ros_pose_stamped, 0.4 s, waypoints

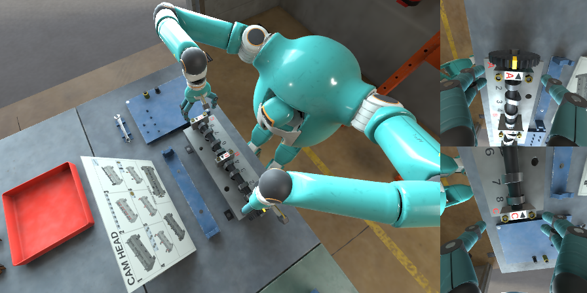R 334 -236 185, 3 -1 -100, 94 -34 3, 95, tips 0 -56 145, 12 56 147, -12 55 146. L 446 141 165, -1 1 -100, 97 -26 -1, 94, tips 0 56 146, 12 -56 147, -12 -55 146. Base. Camera 597 123 822, -29 -29 -91, -68 73 -1
right_pose: {position: {x: 0.3335, y: -0.2356, z: 0.1852}, orientation: {x: 0.818, y: 0.575, z: 0.008, w: 0.012}}
right_gripper: {position: 0.0946}
right_thumb: {thumb_x: 0.0000, thumb_y: -0.0563, thumb_z: 0.1453}
right_index: {index_x: 0.0115, index_y: 0.0556, index_z: 0.1468}
right_middle: {middle_x: -0.0115, middle_y: 0.0553, middle_z: 0.1463}
left_pose: {position: {x: 0.4456, y: 0.1409, z: 0.1648}, orientation: {x: -0.793, y: -0.609, z: 0.000, w: 0.004}}
left_gripper: {position: 0.0944}
left_thumb: {thumb_x: 0.0000, thumb_y: 0.0563, thumb_z: 0.1455}
left_index: {index_x: 0.0115, index_y: -0.0557, index_z: 0.1466}
left_middle: {middle_x: -0.0115, middle_y: -0.0548, middle_z: 0.1463}
base: {forward: 0.0000, left: 0.0000, turn_left: 0.000}

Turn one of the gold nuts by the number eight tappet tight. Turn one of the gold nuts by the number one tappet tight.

right_pose: {position: {x: 0.3417, y: -0.2378, z: 0.1846}, orientation: {x: 0.806, y: 0.592, z: 0.007, w: 0.009}}
right_gripper: {position: 0.0949}
right_thumb: {thumb_x: 0.0000, thumb_y: -0.0556, thumb_z: 0.1451}
right_index: {index_x: 0.0115, index_y: 0.0560, index_z: 0.1467}
right_middle: {middle_x: -0.0115, middle_y: 0.0557, middle_z: 0.1463}
left_pose: {position: {x: 0.4455, y: 0.1408, z: 0.1642}, orientation: {x: -0.793, y: -0.609, z: 0.001, w: 0.003}}
left_gripper: {position: 0.0949}
left_thumb: {thumb_x: 0.0000, thumb_y: 0.0566, thumb_z: 0.1452}
left_index: {index_x: 0.0115, index_y: -0.0560, index_z: 0.1463}
left_middle: {middle_x: -0.0115, middle_y: -0.0552, middle_z: 0.1462}
